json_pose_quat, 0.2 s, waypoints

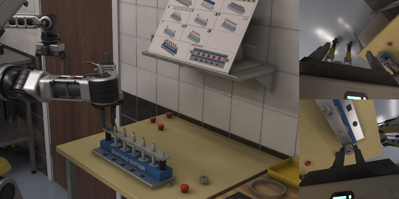R 289 -378 114, 0 0 -100, -80 60 0, 28. L 401 -48 248, 0 0 -100, 0 -100 0, 110. Base. Camera -1106 -1205 757, 86 40 -32, 43 -90 0
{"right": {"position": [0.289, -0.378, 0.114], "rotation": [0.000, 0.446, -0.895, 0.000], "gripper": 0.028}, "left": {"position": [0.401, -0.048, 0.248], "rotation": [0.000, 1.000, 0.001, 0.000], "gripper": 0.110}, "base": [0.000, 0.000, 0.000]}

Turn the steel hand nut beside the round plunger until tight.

{"right": {"position": [0.288, -0.378, 0.114], "rotation": [0.000, 0.404, -0.915, 0.000], "gripper": 0.000}}
